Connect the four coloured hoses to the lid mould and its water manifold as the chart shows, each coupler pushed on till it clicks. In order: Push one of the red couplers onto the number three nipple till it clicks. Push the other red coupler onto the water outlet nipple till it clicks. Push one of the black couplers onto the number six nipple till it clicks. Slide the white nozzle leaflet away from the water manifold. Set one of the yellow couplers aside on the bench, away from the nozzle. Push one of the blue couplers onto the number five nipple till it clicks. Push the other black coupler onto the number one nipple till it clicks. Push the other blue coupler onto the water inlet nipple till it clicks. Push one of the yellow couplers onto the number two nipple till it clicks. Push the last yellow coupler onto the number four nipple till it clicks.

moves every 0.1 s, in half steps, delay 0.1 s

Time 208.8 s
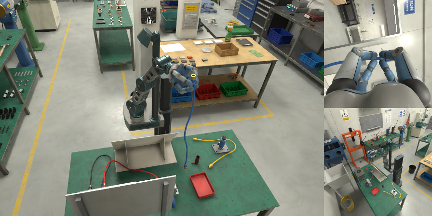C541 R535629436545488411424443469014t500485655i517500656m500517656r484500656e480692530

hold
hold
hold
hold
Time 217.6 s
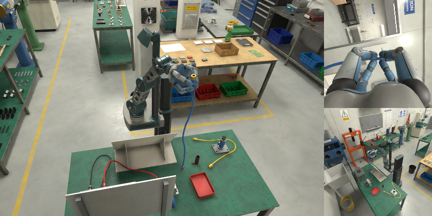C541 R535629436545488411424443469014t500485654i517500656m500517656r483500656e480692530

hold
hold
hold
hold
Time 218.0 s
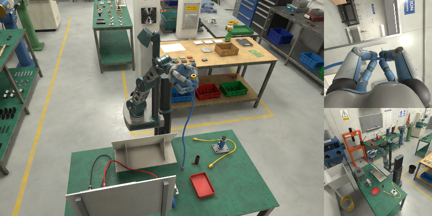C541 R535629436545488411424443469014t500485654i517500656m500517656r483500656e480692530

hold
hold
hold
hold
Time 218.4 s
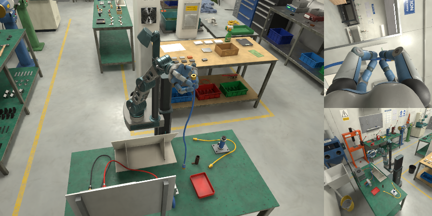C541 R535629436545488411424443469014t500485654i517500656m500517656r483500656e480692530

hold
hold
hold
hold
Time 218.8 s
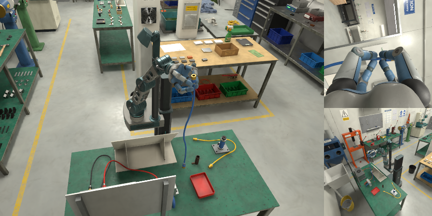C541 R535629436545488411424443469014t500485654i517500656m500517656r483500656e480692530

hold
hold
hold
hold
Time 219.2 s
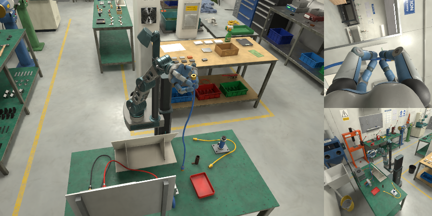C541 R535629436545488411424443469014t500485654i517500656m500517656r483500656e480692530

hold
hold
hold
hold
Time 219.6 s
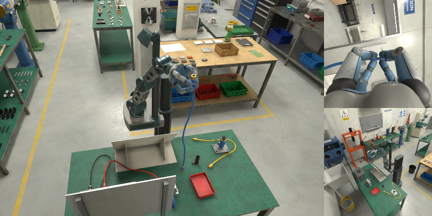C541 R535629436545488411424443469014t500485654i517500656m500517656r483500656e480692530

hold
hold
hold
hold
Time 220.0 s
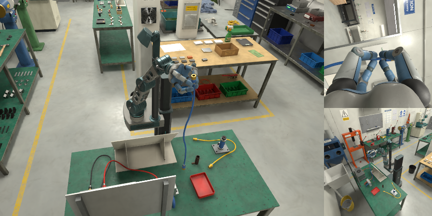C541 R535629436545488411424443469014t500485654i517500656m500517656r483500656e480692530

hold
hold
hold
hold
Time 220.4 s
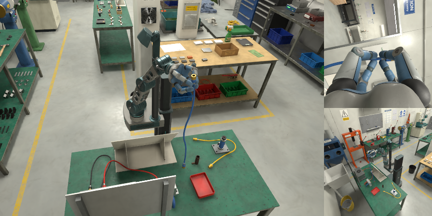C541 R535629436545488411424443469014t500485654i517500656m500517656r483500656e480692530

hold
hold
hold
hold
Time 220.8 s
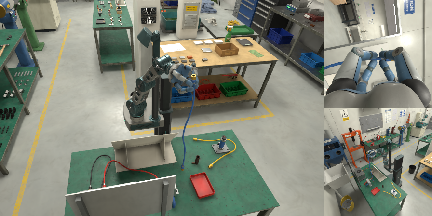C541 R535629436545488411424443469014t500485654i517500656m500517656r483500656e480692530

hold
hold
hold
hold
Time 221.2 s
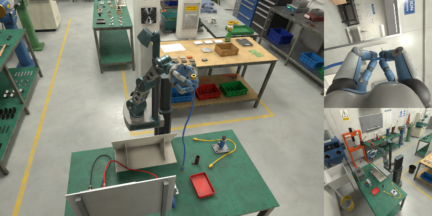C541 R535629436545488411424443469014t500485654i517500656m500517656r483500656e480692530

hold
hold
hold
hold
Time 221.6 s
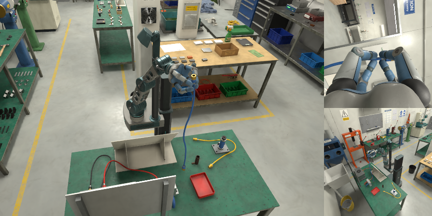C541 R535629436545488411424443469014t500485654i517500656m500517656r483500656e480692530

hold
hold
hold
hold
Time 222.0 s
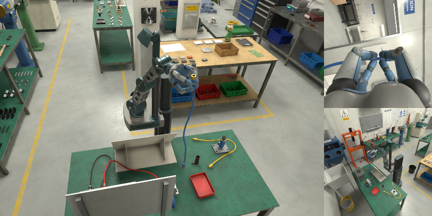C541 R535629436545488411424443469014t500485654i517500656m500517656r483500656e480692530

hold
hold
hold
hold
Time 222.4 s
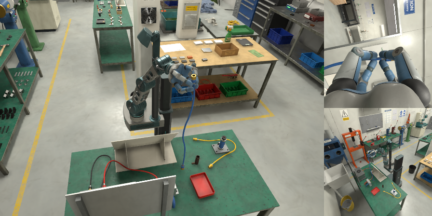C541 R535629436545488411424443469014t500485654i517500656m500517656r483500656e480692530

hold
hold
hold
hold
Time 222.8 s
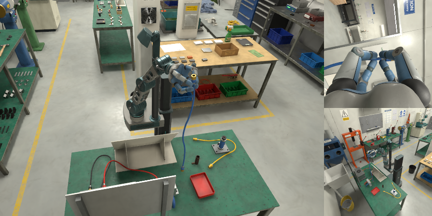C541 R535629436545488411424443469014t500485654i517500656m500517656r483500656e480692530

hold
hold
hold
hold
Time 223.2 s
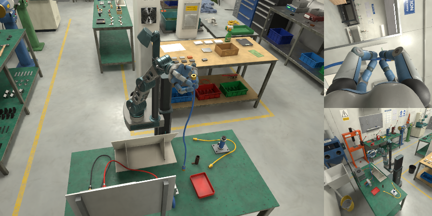C541 R535629436545488411424443469014t500485654i517500656m500517656r483500656e480692530

hold
hold
hold
hold
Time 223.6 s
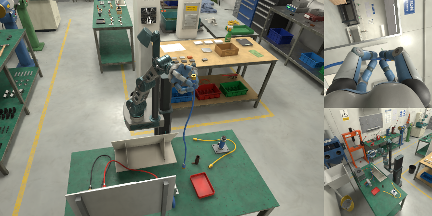C541 R535629436545488411424443469014t500485654i517500656m500517656r483500656e480692530

hold
hold
hold
hold
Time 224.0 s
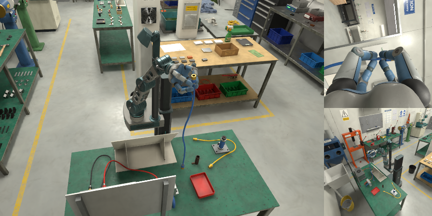C541 R535629436545488411424443469014t500485654i517500656m500517656r483500656e480692530

hold
hold
hold
hold
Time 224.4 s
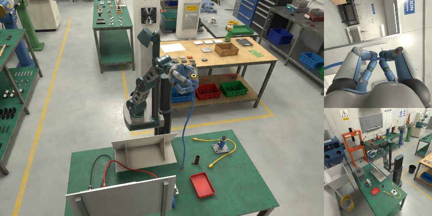C541 R535629436545488411424443469014t500485654i517500656m500517656r483500656e480692530

hold
hold
hold
hold
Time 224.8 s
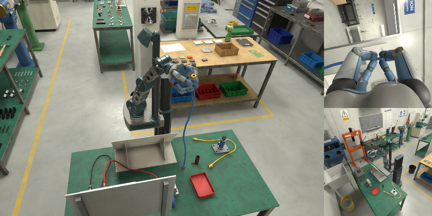C541 R535629436545488411424443469014t500485654i517500656m500517656r483500656e480692530

hold
hold
hold
hold
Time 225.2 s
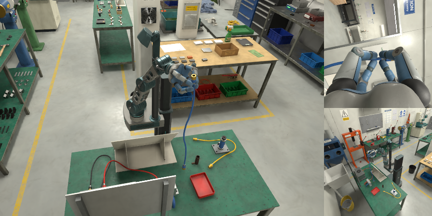C541 R535629436545488411424443469014t500485654i517500656m500517656r483500656e480692530

hold
hold
hold
hold
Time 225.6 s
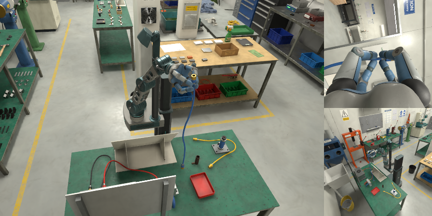C541 R535629436545488411424443469013t500485654i517500656m500517656r483500656e480692530

hold
hold
hold
hold
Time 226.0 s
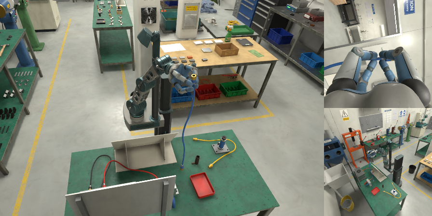C541 R535629436545488411424443469013t500485654i517500656m500517656r483500656e480692530

hold
hold
hold
hold
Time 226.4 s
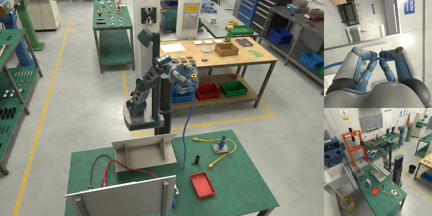C541 R535629436545488411424443469013t500485654i517500656m500517656r483500656e480692530

hold
hold
hold
hold
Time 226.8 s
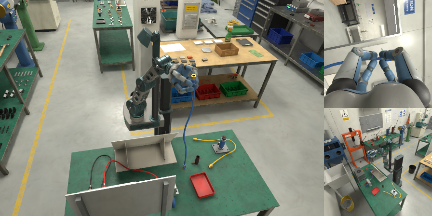C541 R535629436545488411424443469013t500485654i517500656m500517656r483500656e480692530

hold
hold
hold
hold
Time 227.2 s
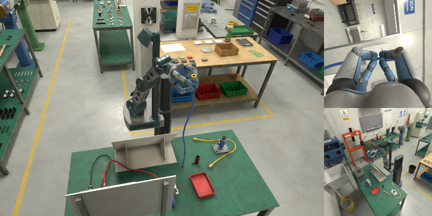C541 R535629436545488411424443469013t500485654i517500656m500517656r483500656e480692530

hold
hold
hold
hold
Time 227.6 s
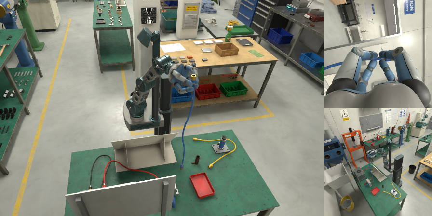C541 R535629436545488411424443469013t500485654i517500656m500517656r483500656e480692530

hold
hold
hold
hold
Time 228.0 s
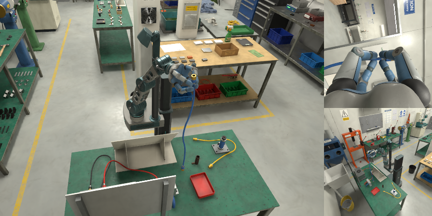C541 R535629436545488411424443469013t500485654i517500656m500517656r483500656e480692530

hold
hold
hold
hold
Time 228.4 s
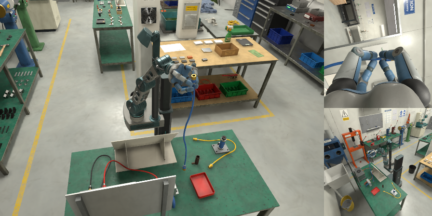C541 R535629436545488411424443469013t500485654i517500656m500517656r483500656e480692530

hold
hold
hold
hold
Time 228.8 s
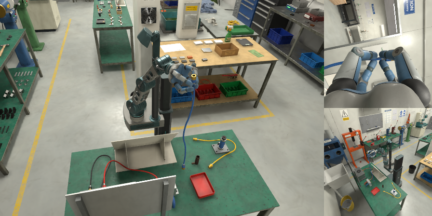C541 R535629436545488411424443469013t500485654i517500656m500517656r483500656e480692530

hold
hold
hold
hold
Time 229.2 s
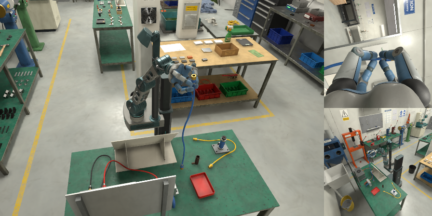C541 R535629436545488411424443469013t500485654i517500656m500517656r483500656e480692530

hold
hold
hold
hold
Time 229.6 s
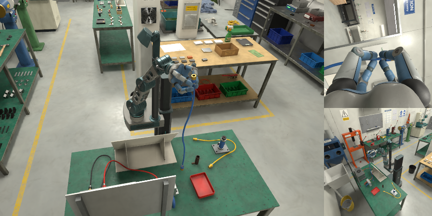C541 R535629436545488411424443469013t500485654i517500656m500517656r483500656e480692530

hold
hold
hold
hold
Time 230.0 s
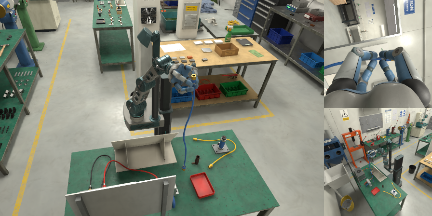C541 R535629436545488411424443469013t500485654i517500656m500517656r483500656e480692530

hold
hold
hold
hold
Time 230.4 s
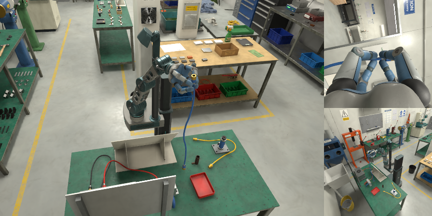C541 R535629436545488411424443469013t500485654i517500656m500517656r483500656e480692530

hold
hold
hold
hold
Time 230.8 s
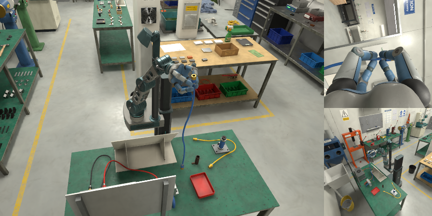C541 R535629436545488411424443469013t500485654i517500656m500517656r483500656e480692530

hold
hold
hold
hold
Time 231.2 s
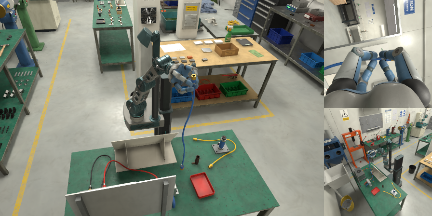C541 R535629436545488411424443469013t500485654i517500656m500517656r483500656e480692530

hold
hold
hold
hold
